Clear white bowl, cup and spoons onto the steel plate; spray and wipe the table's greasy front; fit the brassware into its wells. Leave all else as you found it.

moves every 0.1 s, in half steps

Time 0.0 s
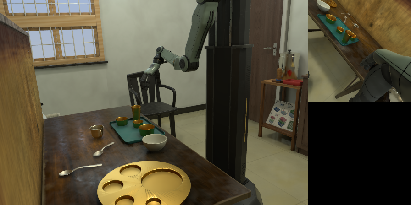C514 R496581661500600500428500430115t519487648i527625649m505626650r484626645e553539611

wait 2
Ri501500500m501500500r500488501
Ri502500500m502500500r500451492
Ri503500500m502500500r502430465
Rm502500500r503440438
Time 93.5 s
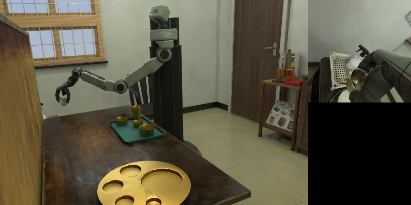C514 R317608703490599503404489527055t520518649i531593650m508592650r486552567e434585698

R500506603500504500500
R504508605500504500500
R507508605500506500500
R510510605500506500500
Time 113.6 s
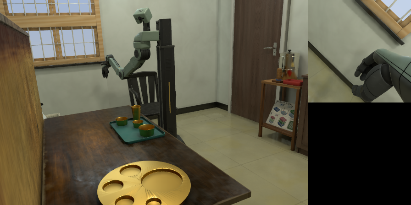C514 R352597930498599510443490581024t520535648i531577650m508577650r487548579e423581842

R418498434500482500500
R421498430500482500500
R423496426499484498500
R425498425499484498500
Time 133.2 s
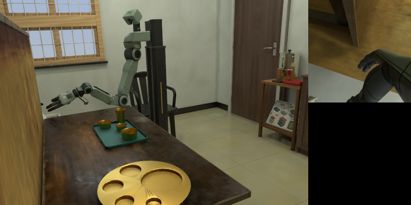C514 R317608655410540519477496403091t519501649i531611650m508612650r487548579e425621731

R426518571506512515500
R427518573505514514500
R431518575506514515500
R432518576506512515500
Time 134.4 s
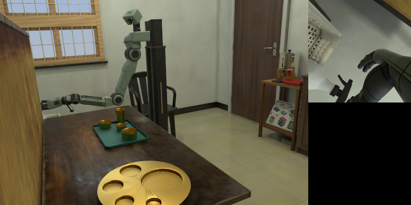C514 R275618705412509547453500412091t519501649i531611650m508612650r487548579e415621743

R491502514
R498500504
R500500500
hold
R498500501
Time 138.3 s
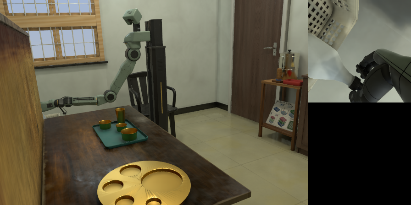C514 R255624716413508549451500413051t521519648i531593649m509585649r487549571e401614744

R500442500r500501498
R500422500t498505500i500495500m499496500r500501499
R513414490t498506499m500497500
R535418473500498500500
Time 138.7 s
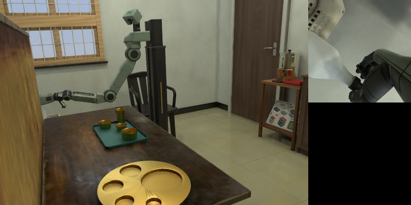C514 R256608715413507548451500413049t521519649i531591650m508583649r486551569e400613744

R557436456500496500500
R572458446502494499500
R580474440502494499500
R583480437503494500500
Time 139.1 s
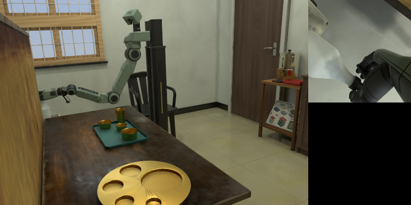C514 R271598704411508544456501410048t521520648i531590650m509583649r486551569e408617741

R584480439503494500500t498507500i500496500m499497500
R585478440502494499500
R586478445502492499500
R587480446502492499500
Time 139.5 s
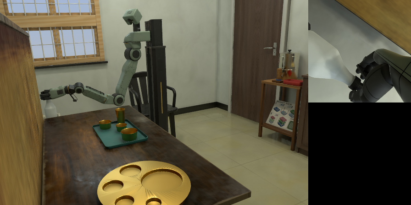C514 R290594690408508539462503408047t521520649i531590650m508582650r486551569e418621739

R590480449502494499500
R589478452502494499500
R592478455502494499500
R593476457502492499500
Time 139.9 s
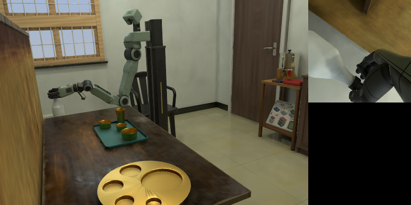C514 R311589679406508533467505406047t521520649i531590650m508582650r486551569e427624738

R595478460502492499500t497506499
R597478462502492499500
R596478465503492500500
R596476467503492500500
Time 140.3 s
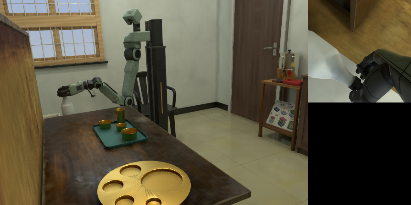C514 R332585670404508526474506404047t520520649i531590650m508582650r486551569e435626738

R598474471503494498500
R598474473503492498500
R598474473502492499500
R599474478502492499500t497508499i500495499m500497499
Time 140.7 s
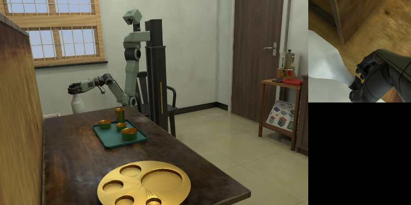C514 R354579664402508519481509402047t520520649i531590650m508582650r486551569e442627737

R600474479503492500500
R598472481503492500500
R599470482504490499500
R601470484503490498500
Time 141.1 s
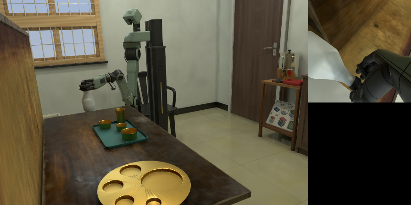C514 R376573659401508511489511401046t519520649i531589650m509581649r486551569e448627735

R600470487502490499500
R599468488503490500500
R600468489504490499500
R598468491504490499500
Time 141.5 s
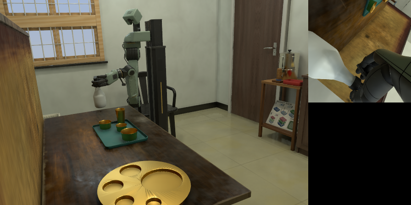C514 R399567656400508502499513401045t519520649i531589650m509580649r486551569e455625730

R600466492503488500500
R601464494503488500500t499507499
R599464495503488500500
R599464495506488501500
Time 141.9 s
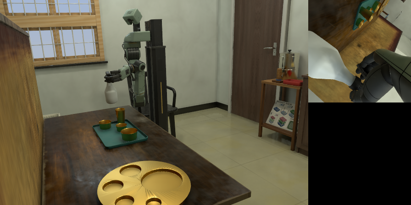C514 R421560654401508492509516402045t519521649i531589650m509580649r486551569e465622724

R599462498506488501500
R598462501503488500500
R596464505503490500500
R594468504504490502500
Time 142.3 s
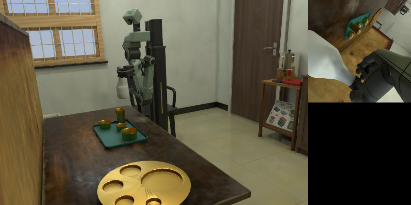C514 R443552654402508482519519404045t520521649i531589650m509580649r486551569e479617719

R579486505504490502500
R556512505501492502500
R534540502
R513562500
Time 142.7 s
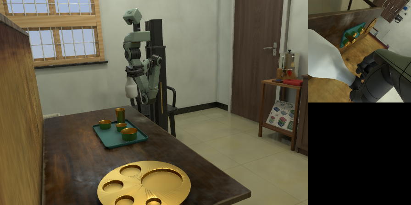C514 R457555654403507476525520405045t520521649i531589650m509580649r486551569e484618724

R502562499
R500548500502500499500
R500528500
hold
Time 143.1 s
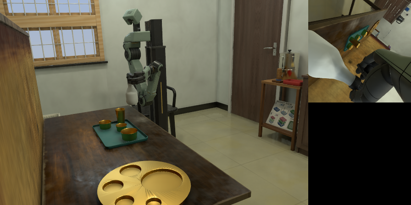C514 R457565654403507476525520405045t520521649i531589650m509580649r486551569e478623732

hold
hold
hold
hold
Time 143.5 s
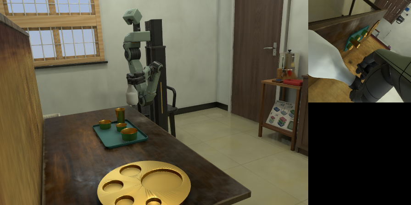C514 R457566654403507476525520405045t520521649i531589650m509580649r486551569e478623732

Rt498508499i500495500m499498500
Rt499517497i500491499m499494498r500500501
Rt500528494i499485497m499489496
Rt500531492i499484496m499488495r500500499
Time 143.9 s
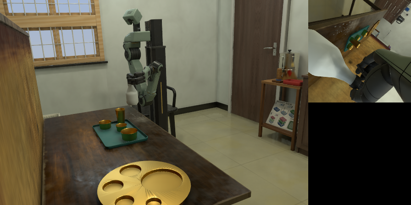C514 R457566654403507476525520405036t520526648i531587650m508577648r486551570e478623732

Rt500528493i499483497m499489497r500501498
Ri499485497m499489497
Rm500489498
Rt500524493i498487498m500489497
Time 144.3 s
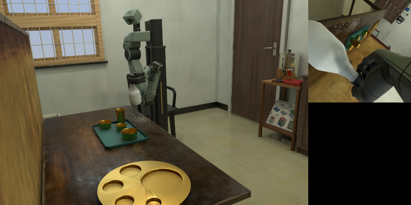C514 R457566654403507476525521405025t520532648i531580648m508572647r487551568e478623732

hold
hold
hold
hold
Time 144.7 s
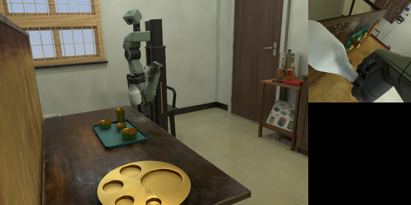C514 R457566654403507476525521405024t520532648i530580649m508571648r487551567e478623732

R506500491t500522493i499489497m499493497
R511500479t500509498i500495499m500497499
R518500464t500499500i500501500m501500500
R521500451m501500500
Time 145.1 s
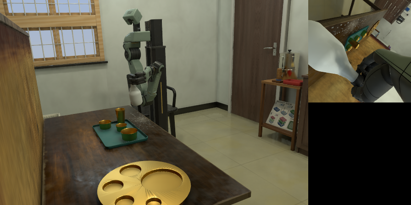C514 R459566649403507477524521405028t520529648i531582649m509572648r487551567e479622729

R523498447m499500500
R522498450t499504500i500499500m499503502r500497512
R518498461t499507499i500498500m499501501r500497510
R512498476r500499507
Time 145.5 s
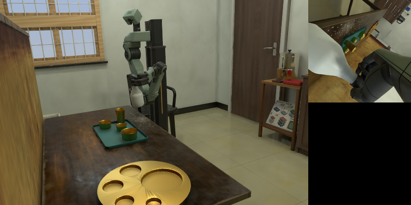C514 R464566638403507477524521405035t520527649i531588650m509575650r487548575e482618723

R507498490t500505499r500501500
Rr500501498
R500498500
hold
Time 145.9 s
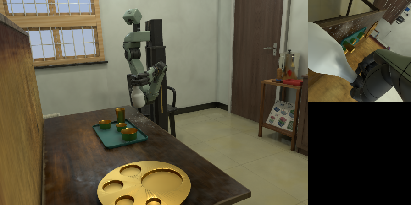C514 R465566637403507476524520405035t521527649i531588650m509575650r487548574e483618722

hold
hold
hold
R500496503
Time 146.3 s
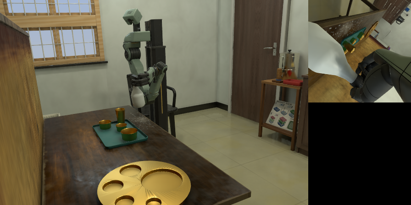C514 R465566637403507476525520405035t521527649i531588650m509575650r487548574e483618722

hold
Rt498505500m499498499r500501500
hold
hold
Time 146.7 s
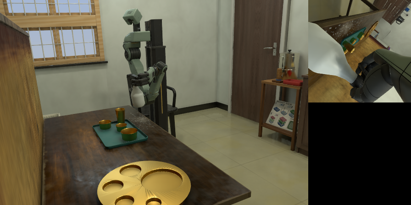C514 R465565637403507476525520405035t521527649i531588650m508574649r487549573e483618722

hold
Rt499510498i499491499m499495498
Rt500520495i499487497m499491496
Rt501530491i498482496m499486494r500501498
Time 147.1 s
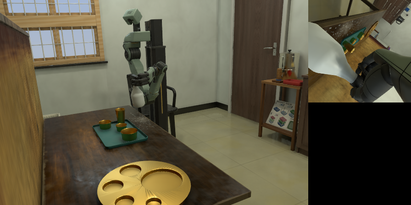C514 R465565637403507476525520405033t521528649i530586650m508574649r487549573e483618722

Rt501531490i499483496r500501497
Rt500529491i499487497m499487494
Ri499491498m499487494r499501497
Rt498527492m499488495
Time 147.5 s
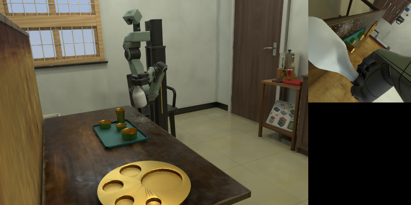C514 R465565637403507476525521405024t522532648i530579648m508571647r487550570e483618722

hold
Rr500501498
hold
hold
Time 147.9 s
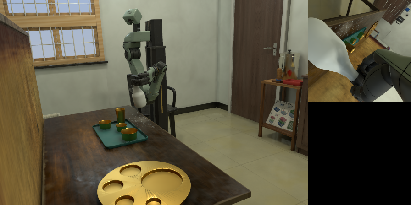C514 R465565637403507476525521405024t522532648i530579648m508570647r486552567e483618722

Rt497527491
R502500496t498517495i500495499m499493497
R508500487t500503500i500499500m500499500
R512498473t500499500i500501500m500501500
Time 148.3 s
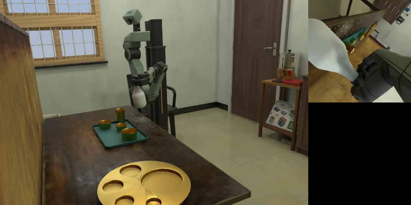C514 R465566636403507476525521405026t522531648i530581649m508571647r486552567e483617722

R517498459i500499500
R522498450t500503499m500499499
R524498449t498506500i501502501m500503502r500497513
R522498453t498507500i501501501m500502502r500497511
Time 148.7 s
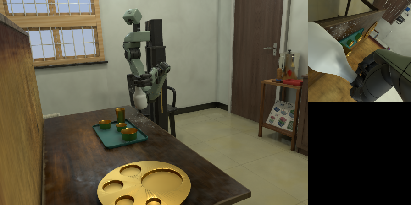C514 R470566625403507477524521405033t522527649i530587650m509573648r486550569e486613715

R516498465t498507499i500499500r500499507
R510498480m499498499r500501500
R504500492r500501499
hold
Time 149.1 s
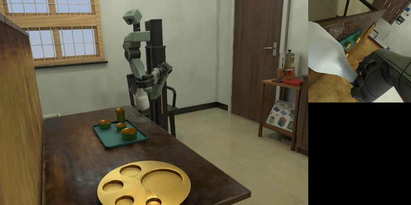C514 R472566620403507477524521405035t521529649i530590650m509576650r487549575e487611712

hold
Rt500506499i500494499m499497499r500501500
Rt501513498i499489499m499492497r500501499
Rt502524494i499484497m499487494r500501498
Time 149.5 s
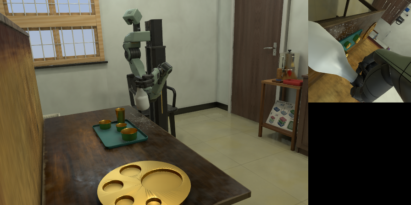C514 R472566620403507476525520405034t521529649i530589650m508575650r487549574e487611713

Rt502531491i499482497m499484493r500501497
Rr500501497
Rt500529491r500501497
Rt499528491i499491498
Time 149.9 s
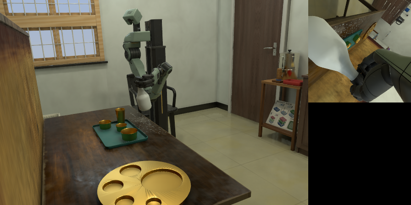C514 R472566620403507476525521405024t525533649i530581649m509571647r487550570e487611713

Rt498528490r499501498
hold
hold
hold
